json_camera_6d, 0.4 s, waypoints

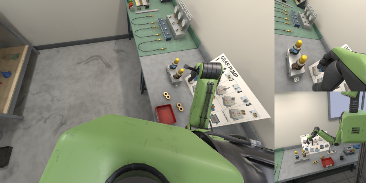R 333 -91 616, 0 40 92, 57 -75 33, 41, tips 15 19 125, 23 75 126, 6 75 125, -10 40 66. Head 11 67. Camera 1648, 0 -39 -92
{"arm": {"position": [0.333, -0.091, 0.616], "rotation": [-0.821, -0.525, 0.224, 0.571, -0.753, 0.326], "gripper": 0.041, "thumb": [0.015, 0.019, 0.125], "index": [0.023, 0.075, 0.126], "middle": [0.006, 0.075, 0.125], "ring": [-0.010, 0.040, 0.066]}, "head": [0.190, 1.165]}

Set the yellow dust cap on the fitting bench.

{"arm": {"position": [0.317, -0.102, 0.621], "rotation": [-0.842, -0.497, 0.211, 0.540, -0.773, 0.334], "gripper": 0.042, "thumb": [0.015, 0.018, 0.125], "index": [0.023, 0.075, 0.126], "middle": [0.006, 0.075, 0.125], "ring": [-0.010, 0.040, 0.065]}, "head": [0.190, 1.165]}
